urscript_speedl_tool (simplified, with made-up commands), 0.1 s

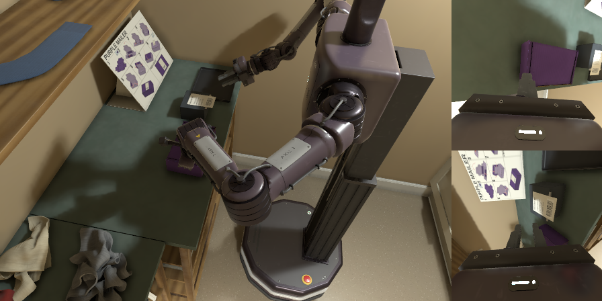R 20 830 1121, -87 49 -3, 49 87 -7, 24. L -105 885 740, -19 89 42, 21 -38 90, 0. Base. Camera 1823, 3 75 66, 100 -4 0

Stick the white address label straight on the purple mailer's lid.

right: speedl(in_tool([-0.002, 0.094, 0.037, 0.35, -0.07, -0.08]), a=5)
right: rq_move(199)
left: speedl(in_tool([0.000, 0.000, 0.000, 0.00, 0.00, 0.00]), a=5)
left: rq_move(254)
set_base([0.000, 0.000, 0.00])
